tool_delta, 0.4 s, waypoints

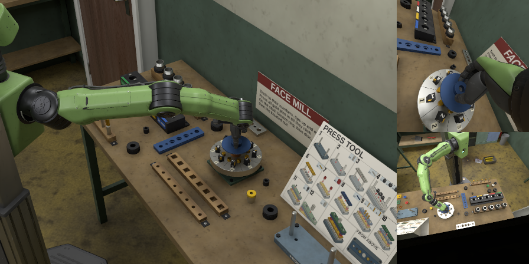R 125 1139 1390, 1 100 1, 8 -1 100, 32, tips 15 18 124, 24 65 126, 6 66 125, -10 43 55. Base. Camera 2063, 0 62 78, 100 1 0

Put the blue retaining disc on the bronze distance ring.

R500500509500499506485t502519496i498490497m500492497r500500500 B500500500
